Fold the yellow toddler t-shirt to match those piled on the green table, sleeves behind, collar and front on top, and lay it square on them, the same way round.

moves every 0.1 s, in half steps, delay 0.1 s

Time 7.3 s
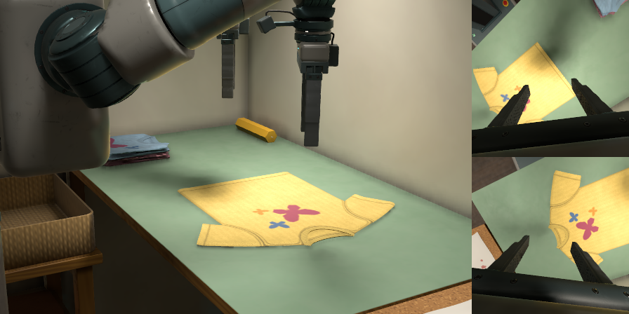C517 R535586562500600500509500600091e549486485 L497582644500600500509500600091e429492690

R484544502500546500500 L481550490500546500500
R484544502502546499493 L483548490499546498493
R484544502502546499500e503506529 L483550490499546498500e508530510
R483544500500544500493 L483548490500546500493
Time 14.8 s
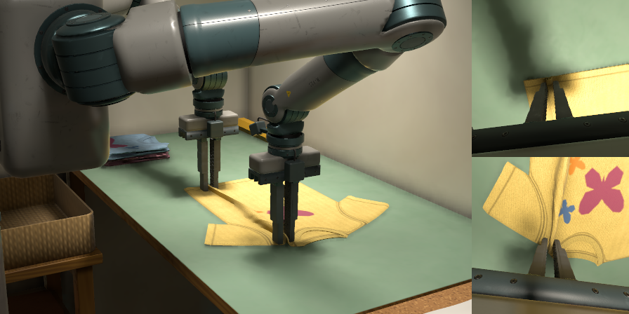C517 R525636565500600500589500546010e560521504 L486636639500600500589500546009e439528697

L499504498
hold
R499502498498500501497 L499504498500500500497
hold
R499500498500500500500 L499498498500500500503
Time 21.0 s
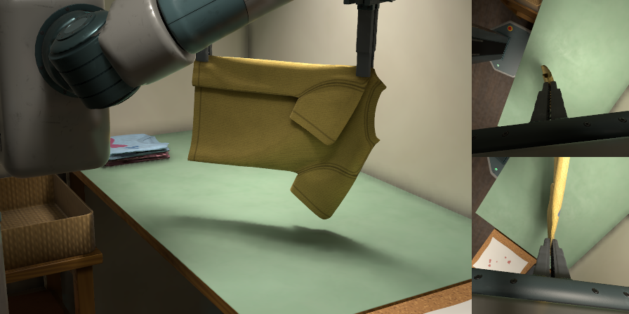C517 R560556567500600500547501588004e550488483 L486556606500600501547499588003e437470673

hold
R499498498
R499498498 L500498500500498500500
hold
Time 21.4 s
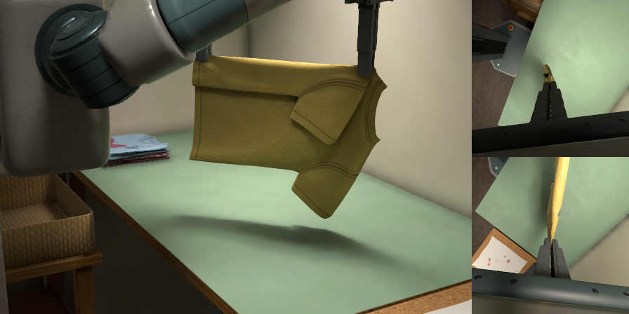C517 R560556567500600500547501588004e550488483 L485556606500600501547500588003e437470673

hold
L497500499
hold
hold
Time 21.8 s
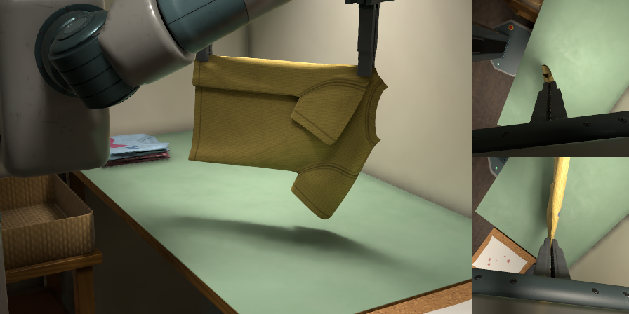C517 R560556567500600500547501588004e550488483 L486556606500600501546500589003e437470673

hold
hold
hold
hold
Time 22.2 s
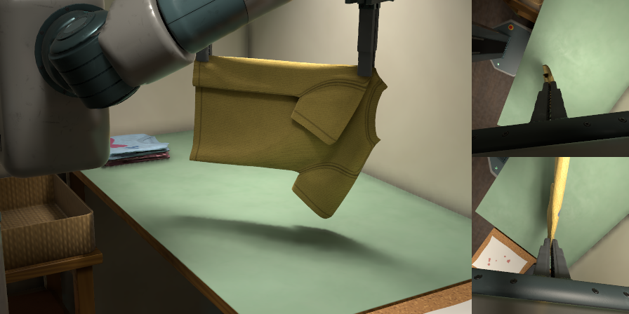C517 R560556567500600500547501588004e550488483 L486556606500600501546500589003e437470673

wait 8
R500502504 L500502504
R502508510 L502508510
R508516519502498499500 L508516519
R511522526 L511522526499500498500e499520518
R515526531 L515526531e498524520
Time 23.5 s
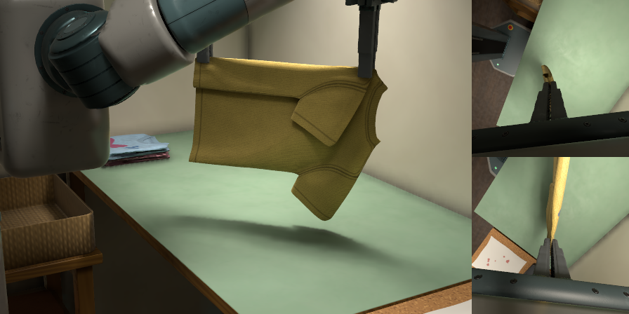C517 R561558569500600500546500589004e550489485 L487558608499600500546500589003e437472675

R513526531 L513528531499500498500e498524520
R515526531 L513530531
R514528529 L512530530
R514530529 L514530529
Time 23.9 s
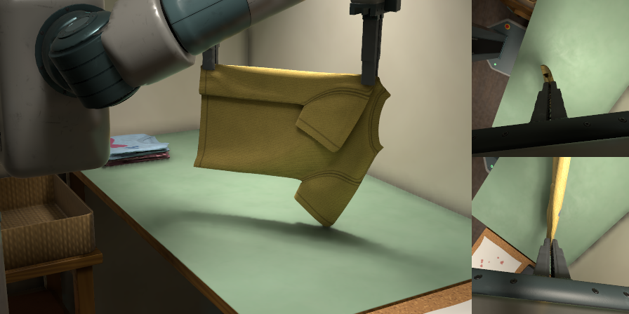C517 R564562574500600500546500589004e552492491 L489562613500600500546500589003e437476678

R514528529 L515528531
R515530531 L514528529
R515528531 L515530531
R515528531 L514530529
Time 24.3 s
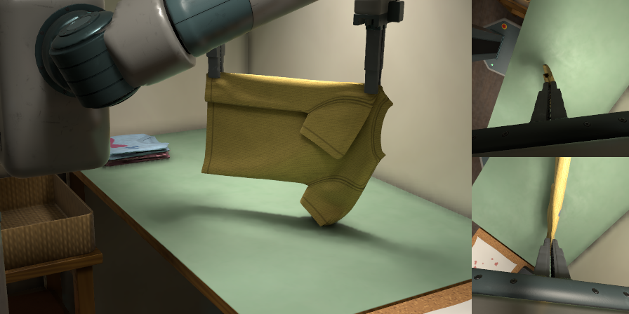C517 R566567579500600500546500589004e553495496 L492567618500600500546500589003e437480681

R512530530 L515530531
R512530530 L514528529
R514530529 L515528531
R514528529e502518538 L512530530e503522512
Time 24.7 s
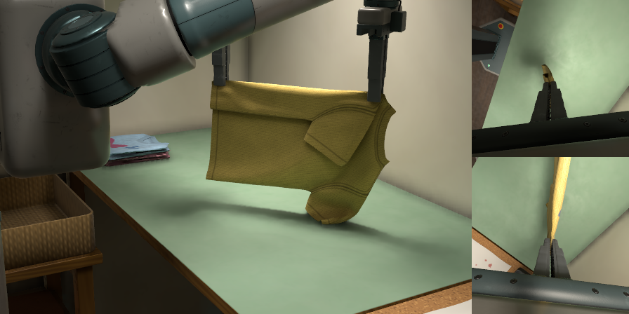C517 R569572584500600500546500589004e554498501 L494572623500600500546500589003e437485683

R515528531 L515530531
R514528529 L514528529
R514530529 L514528529
R514530529 L514530529
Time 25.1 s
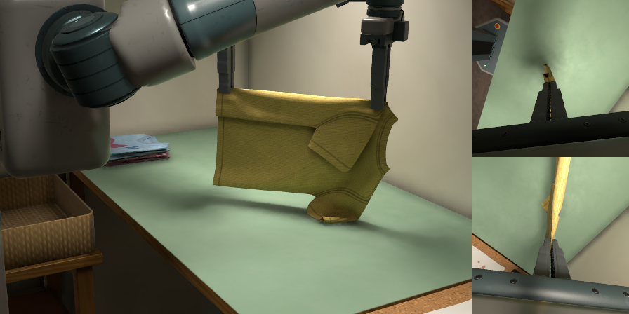C517 R571577589500600500546500589004e554500506 L497577628500600500546500589003e437487685

R517528530 L514530529
R514528529 L515530531
R514528529 L515528531
R514528529 L515528531
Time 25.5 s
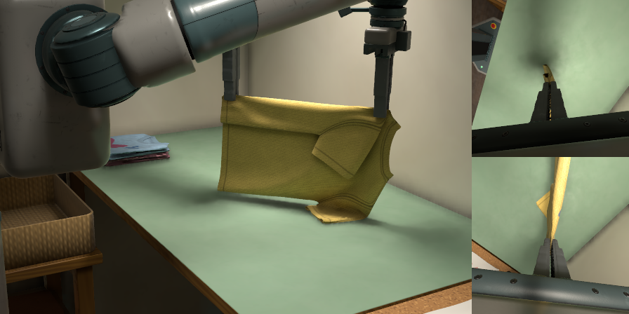C517 R574582594500600500546500589004e555504511 L499582633500600500546500589003e438491687

R515530531 L515528531
R517528530 L515528531
R515528531 L514528529e507518506
R514528529 L514528529
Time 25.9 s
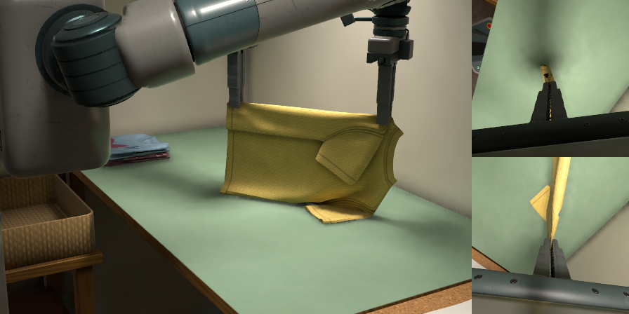C517 R576587599500600500546500589004e555508517 L502587638500600500546500589003e438495689

R514528529 L514528529
R514528529 L514528529
R517528530 L515528531
R515528531 L515528531
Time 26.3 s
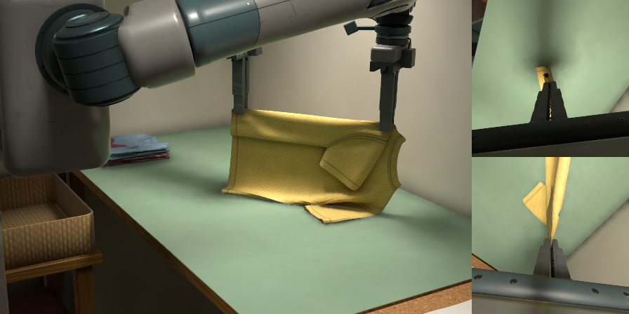C517 R579592604500600500546500589004e554512523 L505592643500600500546500589003e438498690

R514528529 L514528529
R512524523 L512522525
R509516518 L510518520
R506510510
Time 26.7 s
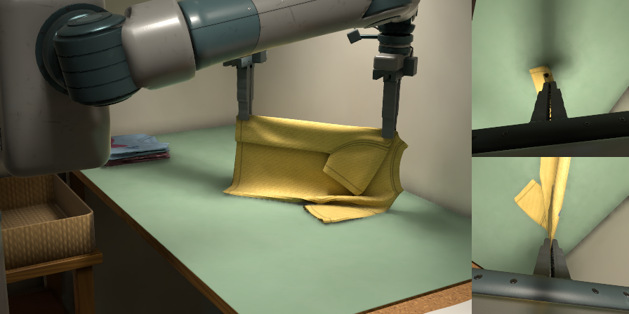C517 R582597610500600500546500589004e553517530 L507597649500600500546500589003e439502691

hold
hold
L499498498
hold
hold
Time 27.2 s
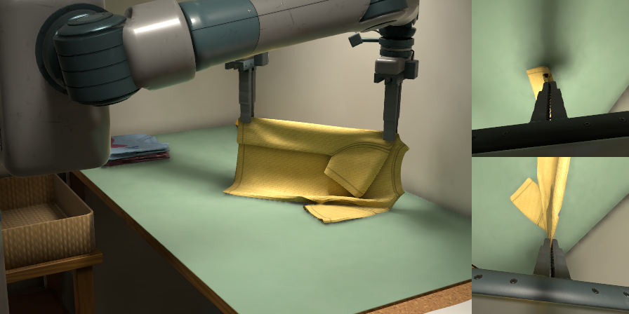C517 R583598611500600500546500589004e553518531 L508598650500600500546500589003e439503692

hold
R494500491 L494500491
R491502484 L491500484
R488504475 L488502475
R485506467 L485504469
R483510464502500499500 L484510466502500499500
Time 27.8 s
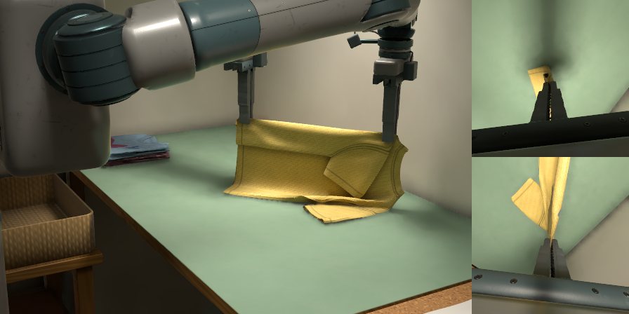C517 R582598610500600500546500589004e553517529 L507599648500600500546500589003e439503692

R484514466506500498500 L484516466506500498500
R483520468509500496500e515496451 L485520469509500496500e526494485
R485522469511500495500 L485522469511500495500e530492483
R486524471513500495500 L486524471513500495500e532492483
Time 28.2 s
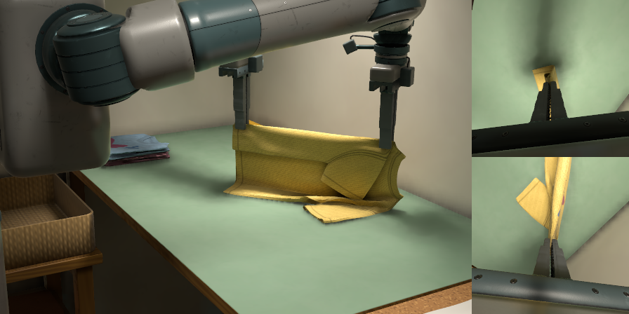C517 R579601604502600503546497589004e556516522 L505601643501600502546497589003e441503690

R486524471513500495500 L485524474512500493500
R485524474513500495500 L485524474512500493500
R485524474514500492500 L485524474512500493500
R485524474516500491500 L485524474514500492500
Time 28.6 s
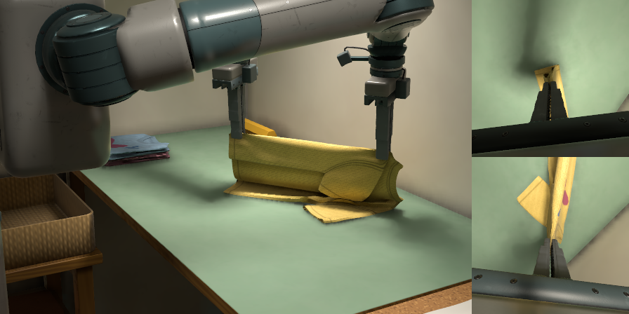C517 R577606600505599510546488588004e558516510 L502606639505599510546489588003e447501687

R487524473518500491500 L487524473518500491500
R487524473518500491500 L487524473518500491500
R486524476519500492500 L488524475520500490500
R486524476519500492500 L486524476520500492500
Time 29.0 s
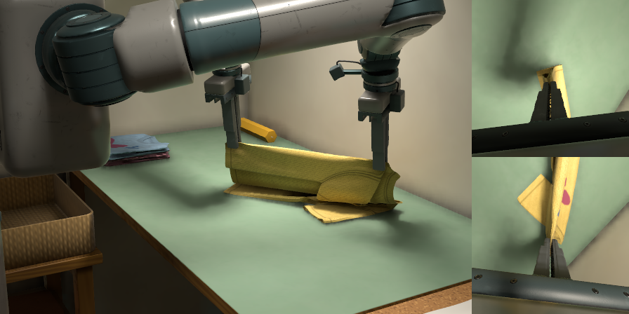C517 R575610596511597520545477586004e560517501 L500610635510598519545478587003e454502683

R486524476519500492500 L486524477520500490500
R486524476520498490500 L486524476518500491500
R486522477520498490500 L486524476518500491500
R487520479516500491500 L489520479516500491500
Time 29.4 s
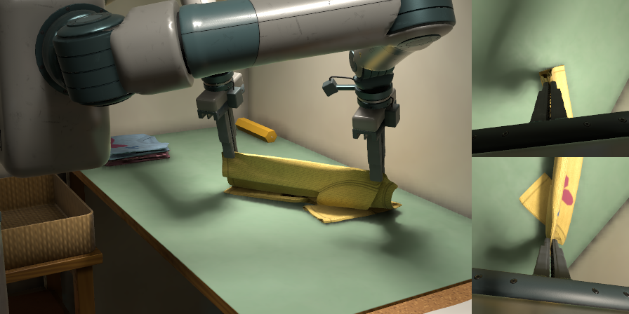C517 R573614592515594530544466583004e561520491 L498614631515594529544467584003e464504677

R489516483513500495500 L491516482512500493500
hold
L494504496504500498500
hold
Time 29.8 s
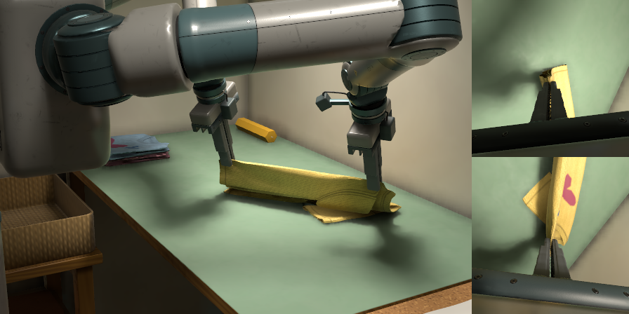C517 R572617589518591536542459581004e561522486 L497617628519592535542460581003e470507672

hold
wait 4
L498500501
R496498502
hold
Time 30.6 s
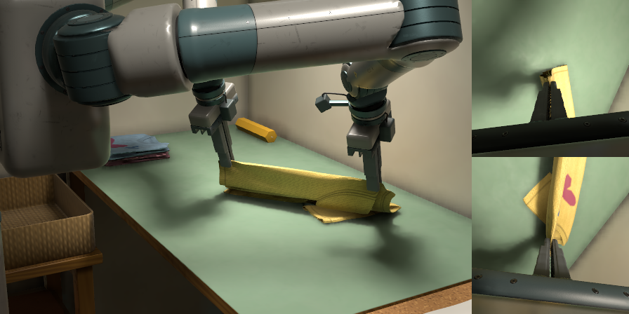C517 R572617589518591536542459581004e561522487 L497617628519592536543460581003e470507672

hold
hold
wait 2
R496500495503500497500 L495500498504498498500
R494504491505500496500 L493504494506498498500e519504484
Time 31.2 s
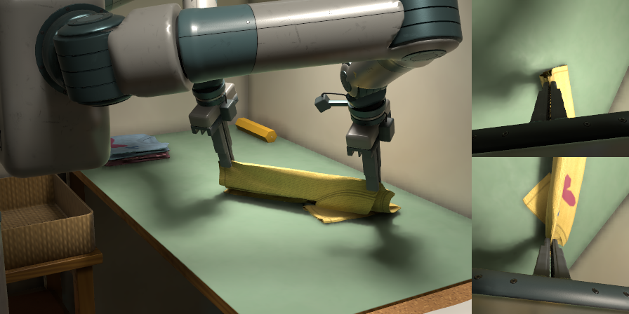C517 R572617590518591537542459581004e561522487 L497617629519591536542459581003e470507672

R492510486507500495500 L490510487509500496500e534510471
R491514482509500494500 L489514483510500494500e541518464
R489516479510500494500 L487516479510500494500
R487516479512500493500 L486516477512500493500
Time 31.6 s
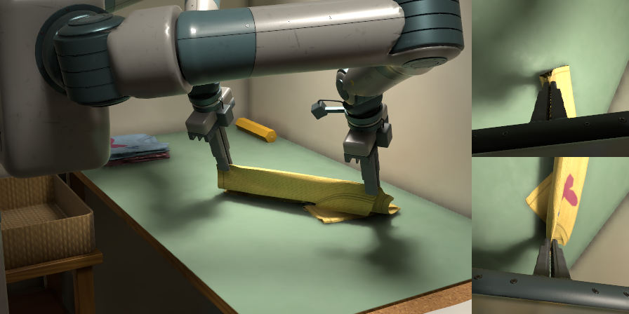C517 R571619588521589540541455579004e561524484 L496619627521589540541455579003e475508668

R487516479512500493500e499528466 L486518477513500495500
R486516477512500493500e498532462 L486518477513500495500
R486518477512500493500e497534460 L487518479513500495500
R487518479514500492500e496538458 L487518479514500492500
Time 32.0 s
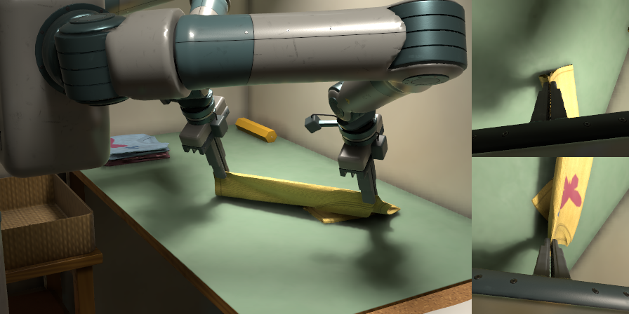C517 R569622584525585546539448576004e561530475 L494622623524585547539448576003e485514659

R485516480514500492500e495544455 L487516479514500492500
R487516479516500491500e495546455 L485516480514500492500
R487516479516500491500 L485516480514500492500
R487516479517500493500 L487516479516500491500
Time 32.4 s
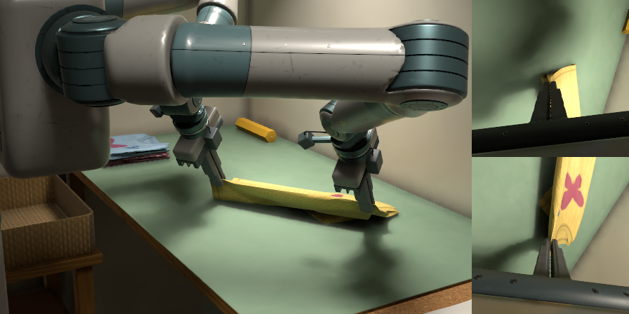C517 R567625580528580553537440571004e559537468 L492625619527580553537440571003e492521649

R487516479515500494500 L487518479516500491500
R485516480514500492500 L487518479516500491500
R488516481516500491500 L487516479516500491500
R486516482518500491500 L488516481516500491500
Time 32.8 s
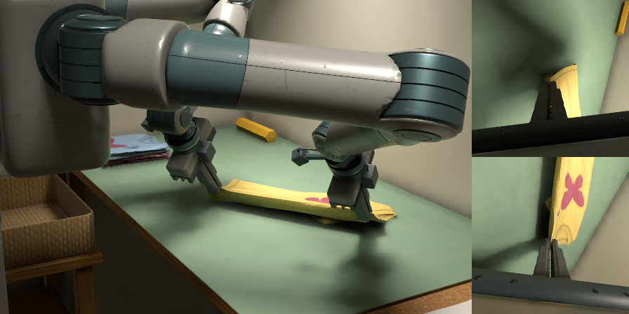C517 R565628577531574559534433566004e557545460 L490628616531574560534433566003e498529638

R486516482518500491500 L486516482518500491500
R486514482518500491500e469572446 L486516482518500491500
R488512486516500491500e465580445 L488514481514500492500
R492510486512500493500e458588446 L490510487510500494500
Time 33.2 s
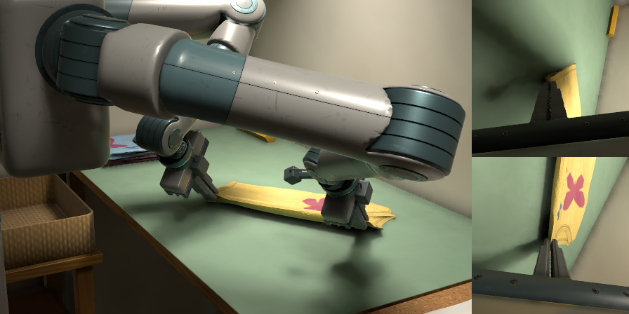C517 R563631574534568565531426560004e554552454 L489631613534567566531426560003e502536629

R495506489e467566462 L494506491507500497500
hold
L497500499502500499500
hold
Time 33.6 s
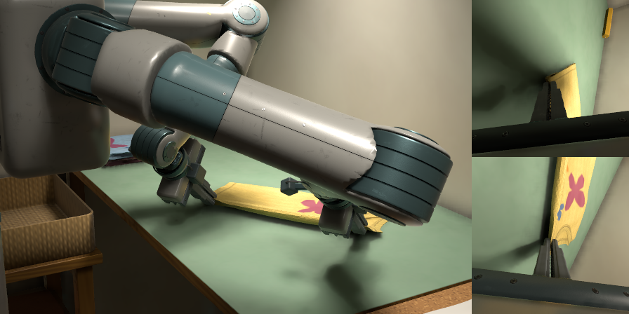C517 R563632573536564568529423557004e548564447 L488632612535564568530423557003e503541623

hold
R498494501500500500512 L498496501500500500513
R499492503e498506501 L496494502
hold
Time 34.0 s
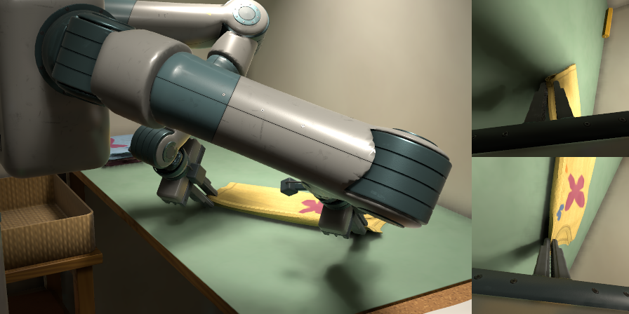C517 R563632573536564568529423557015e548564447 L488632612535564568530423557016e503541623

R496494502
R495494498 L497496497
R493494492501502502500e494504491 L494494491498500501500
R490492487499500503500e492502486 L490490485
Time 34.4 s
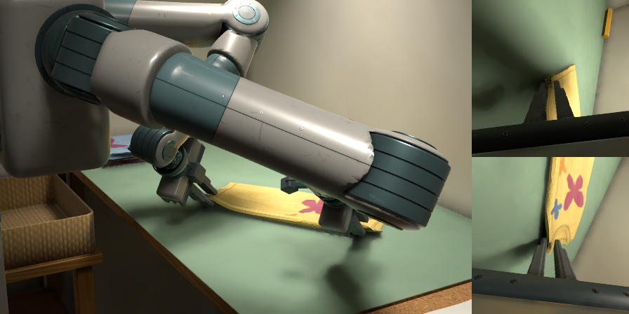C517 R563631572536564568530423557016e548564446 L488631611535564568530423557016e503541623

R486488482498500501503e491500484 L488488481496500502503
R486486477496500502500 L486488477
R486484476 L486486477
R486484476 L484486476497500499500
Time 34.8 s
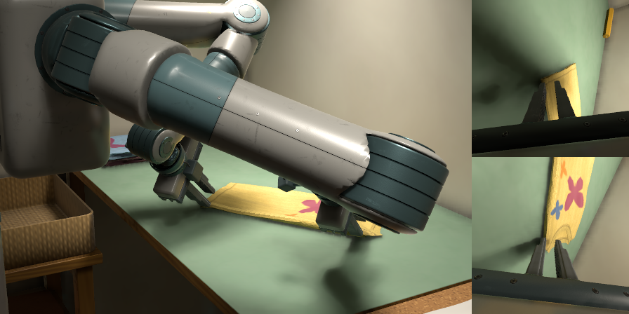C517 R561629569535565567531424558019e546564443 L486629608535566567530424558019e504541621

R484486476498500501500 L486486476496500500500
R487488479498500501500 L485490480
R490490485 L489492483498500501500
R493494492498500501500
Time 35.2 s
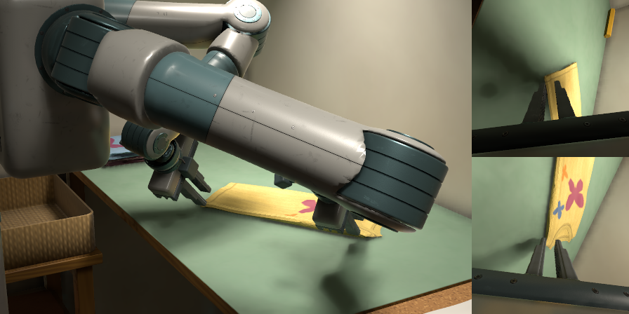C517 R559628566535566566531425558019e545562440 L485628605535567566530425559019e504541619

hold
hold
hold
R496488500497502503504 L501488502496504506503
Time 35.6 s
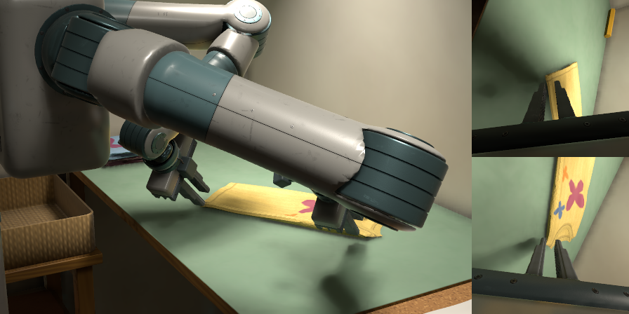C517 R559627565535567566531425559019e545562439 L484628604535567566531426559019e504541618

R492478497493506509510 L504476500491506510509
R488464496489512515500 L512460502486512519500
R483454496487516521505 L516448502481516523505
R481446495484518524500e527448530 L519438503479520528500
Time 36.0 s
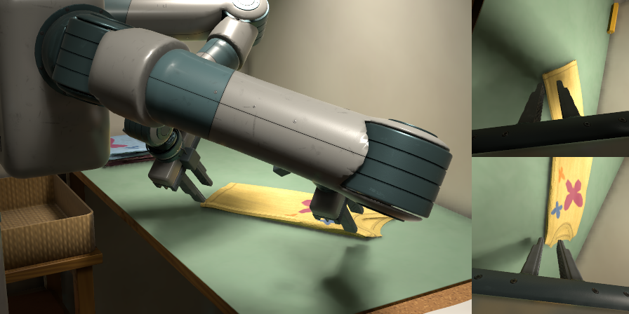C517 R558624564533571562538429560034e546559440 L485624604532572561538431561033e504536623

R480444493483518526506e527442530 L520434501477520529506
R479442491481518527500e527440534 L520434501477520529500
R477444492483520526500e524446538 L520434501477522529503
R476450499486522525500e523456545 L526444507480526525500
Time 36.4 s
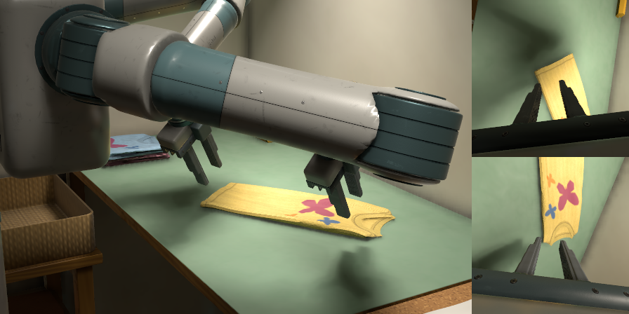C517 R555614563527582551555443561040e551549446 L489612604524585547557448564042e494514644

R475460508490526523505 L533454512481530523500
R476468516492530523500 L539466521482532520500
R478472520493532520500 L544472523484534519504
R477472522495534519500 L545474525486536519500
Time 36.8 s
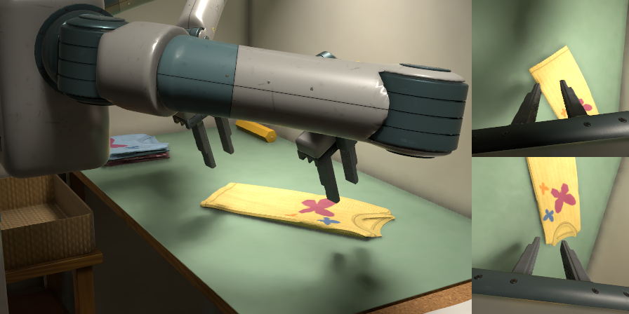C517 R552609564524587543569453555045e554545452 L494606606520591536571461558046e485507656

R477474522495534519504 L545474525485536517503
R476474521495534519500 L543474526485536517500e435484563
R477474522495532519503 L543472526485536517500
R477474522495532519500 L543474526486536519500
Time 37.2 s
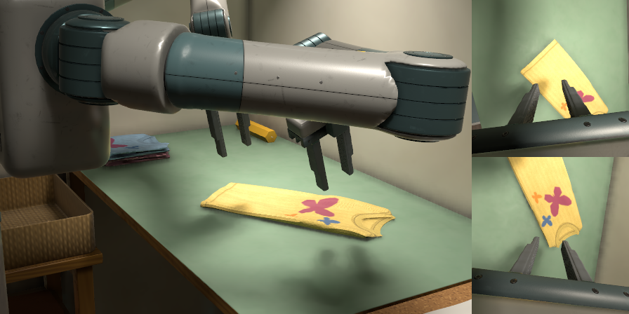C517 R548605568522590537583463541052e557542461 L502602610516596524585474545049e474504668

R477474522495534519500 L543474526486536519504
R475474523495534519500 L543474526486536519500
R474474521497532519503e510480550 L541474527485536517500
R479476517496528517500 L535476522486530514500
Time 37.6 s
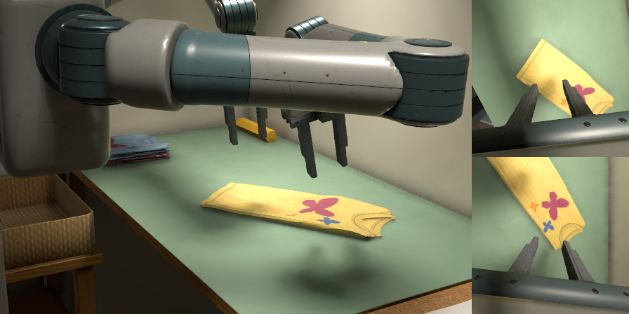C517 R544601572517594530594475524055e560539472 L510598615508599513596489527053e465504676

R483480516497522514500 L526480517489524511500
L515488509494516507500
hold
L503498501
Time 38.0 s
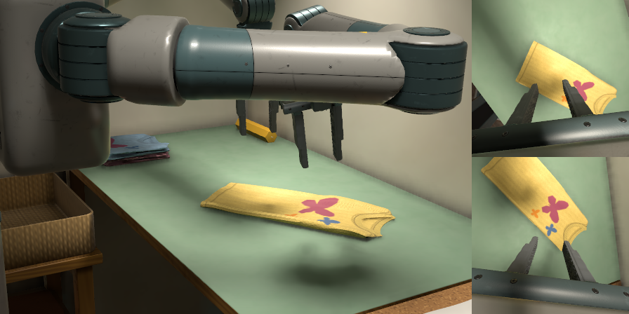C517 R542598574514595527597482515055e561537476 L514596617504600507598495517053e463505678

hold
hold
hold
R492504507501508502500 L507506501498506501500
R484512515500516504500 L518514501497514503500
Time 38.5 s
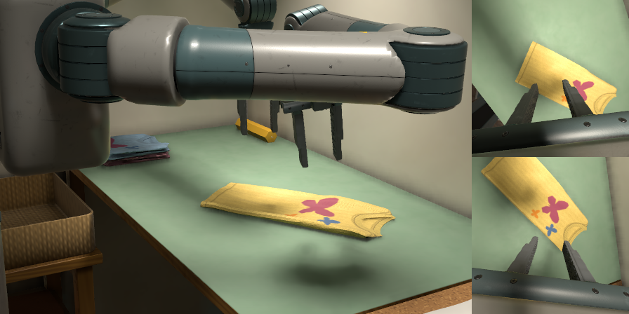C517 R542598574514595527597482514055e561537476 L514596617504600507599495515053e463505678

R475524528499526507500 L532528504495526504500
R468532537497534510500 L544536508493534505500
R463538543496540512500 L551544509491540504500
R462538546496542512500 L556546510491542504503
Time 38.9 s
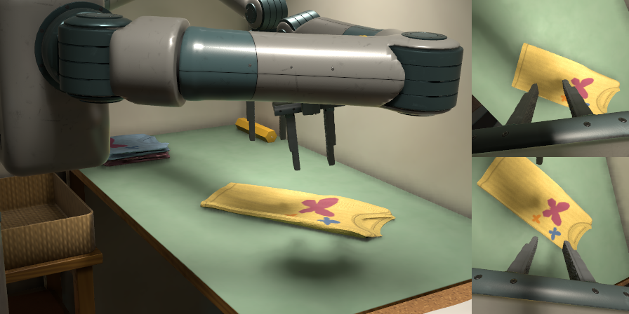C517 R538603579513596524599487497055e562541486 L521601618502600503600498499053e466511678

R461538546498542512500 L556546510491542504500
R460540544498542512500e497528577 L555546508491542504500
R460540544499542513500e495530573 L555546508491544504500e529550486
R460540544499542513500 L553548509491542504500e531550481
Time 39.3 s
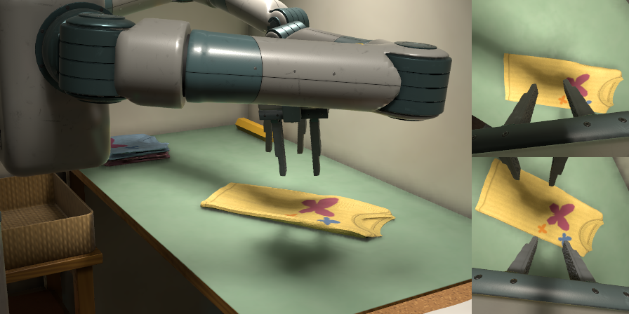C517 R532610587512597519596494474055e562545498 L530609619499600497597501475056e470520677

R466548538498536512500 L548554506493536503500e529550482
R472560531497528510500 L538564502494528500500e527552482
R479570524498520505500 L527574498497520499500
R483576518499514503500 L517576495499514498500
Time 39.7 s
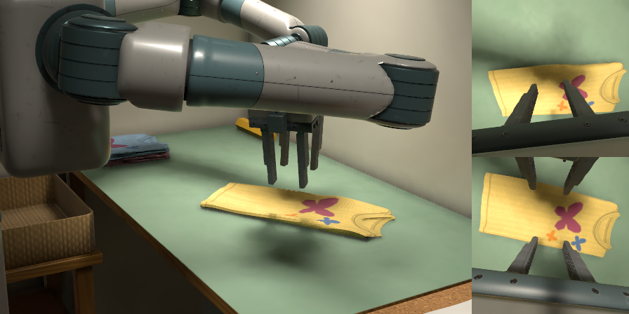C517 R528619593509598516590499457055e560552507 L537619620496600494591501458056e474528674

R489568511499508503500 L510568494499510498500
R492556507501506502500 L507554495
R495534504 L503534497
L501518497502502499500
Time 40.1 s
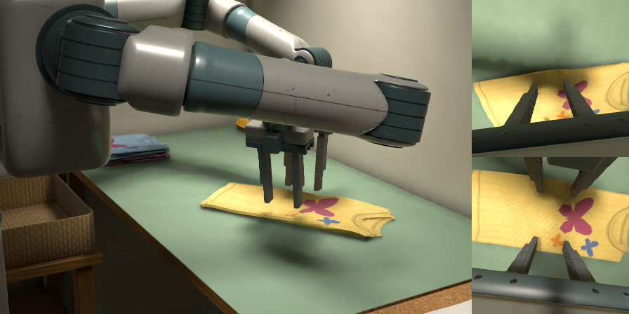C517 R526629595508598515588500453055e558559509 L539629620496600494589500454056e476535672

R496504500500500500500
R497500499
hold
hold
R499504498 L497504499
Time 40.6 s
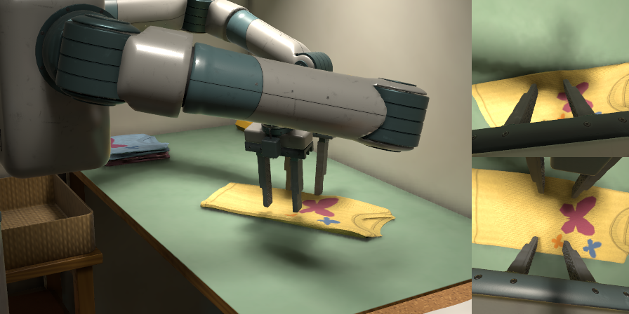C517 R526630595508599515588500453055e558560509 L539630620497600494589500454056e477535672

R497514497 L498514501
R497524497 L498524501
R497528499 L500528500
R500524500 L500526500
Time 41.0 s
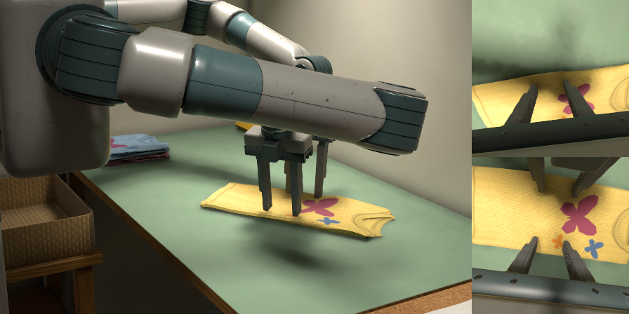C517 R526633594508599515588500453055e558562509 L539633620496600494589501454056e477537672

R500516500 L500518500
R500510500 L498512501500500500497
R498508501 L497508499500500500496
hold
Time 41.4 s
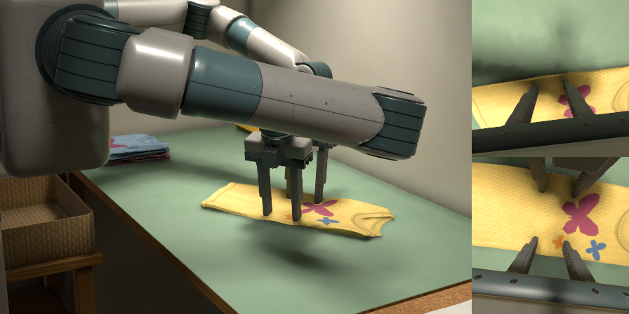C517 R526635594508598515588500453055e558563509 L539635620497600494589500454053e477539671

R500506500 L498506501500500500503
hold
R500504500
hold
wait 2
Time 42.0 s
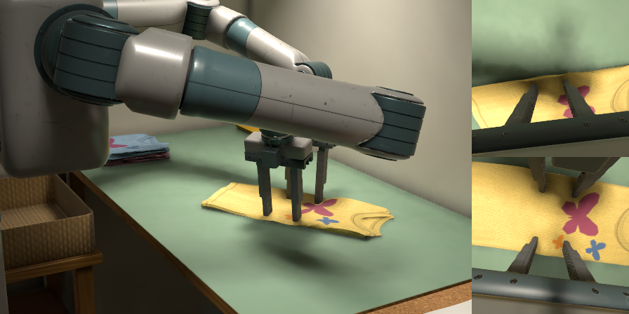C517 R526635594508599515588500453055e558563509 L539635620497600494589500454055e477539671

hold
R497504499500500500494 L496504500500500500493
hold
L496506500500500500490
hold
R500504500500500500496 L496504500501500502504
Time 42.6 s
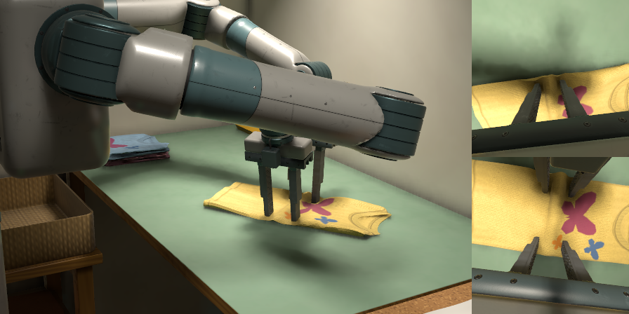C517 R526635594508599515588500453049e558563509 L539635620497600494589500454042e477539672

hold
hold
L497506499
R497504499500500500494 L497506499500500500493
